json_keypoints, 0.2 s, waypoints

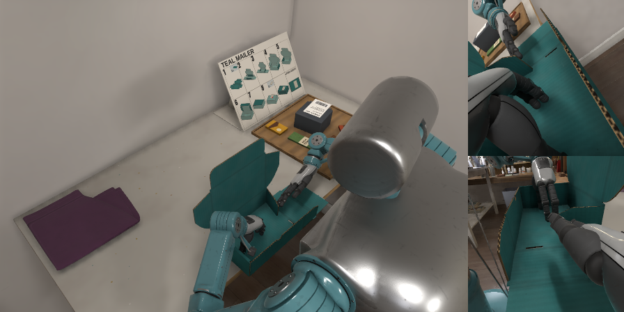R 331 -267 832, -61 37 -70, 46 88 6, 30, tips 55 104 75, 27 143 97, 5 154 102. L 369 -23 836, 1 -1 -100, -13 99 -2, 85, tips 15 3 124, 21 -96 125, 4 -97 125. Base. Camera -54 513 1818, 50 -54 -67, -73 -68 0
{"right": {"points": [404.5, -310.8, 915.9, 319.3, -288.7, 830.6, 342.4, -244.8, 833.4], "thumb": [55.3, 103.8, 74.5], "index": [27.1, 143.2, 96.6], "middle": [4.6, 153.9, 101.8]}, "left": {"points": [368.4, -21.1, 956.4, 362.7, 29.0, 835.7, 375.8, -74.7, 837.3], "thumb": [15.1, 2.9, 124.3], "index": [21.3, -96.2, 125.5], "middle": [3.9, -97.1, 125.2]}, "base": [0.0, 0.0, 0.000]}

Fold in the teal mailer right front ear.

{"right": {"points": [407.7, -330.0, 915.6, 322.1, -308.0, 830.7, 345.2, -264.0, 833.4], "thumb": [55.3, 103.8, 74.4], "index": [27.2, 142.9, 96.7], "middle": [4.7, 153.3, 101.4]}, "left": {"points": [368.5, -20.0, 942.1, 362.7, 23.2, 821.6, 373.9, -65.7, 822.5], "thumb": [15.1, -5.1, 125.3], "index": [21.3, -96.3, 125.5], "middle": [3.0, -101.1, 126.1]}, "base": [0.0, -0.1, 0.000]}
